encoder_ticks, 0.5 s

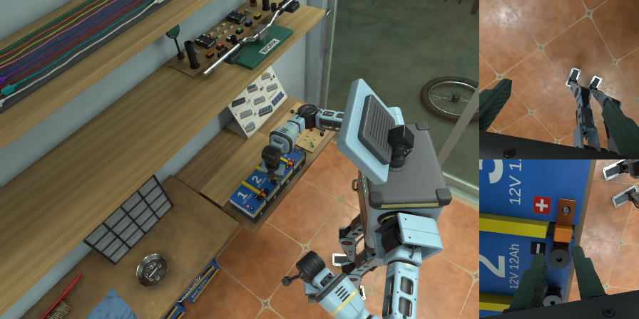R joints 86 31 -78 96 81 -96 -14, 465 -140 128, 0 1 -100, -97 23 0, 30. L joints 115 81 -94 126 100 -99 -125, 312 381 229, 0 0 -100, 15 -99 0, 104. Torso joints 518. Base. Camera 357 728 1474, 17 -59 -79, -98 -10 -14
3021,2403,1159,3135,2967,952,1891,30,3359,2973,975,3484,3189,919,620,104,518,0,0,2048

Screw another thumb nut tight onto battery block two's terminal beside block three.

3045,2408,1124,3134,2987,978,1152,30,3357,2972,974,3483,3188,920,620,104,519,0,0,2048
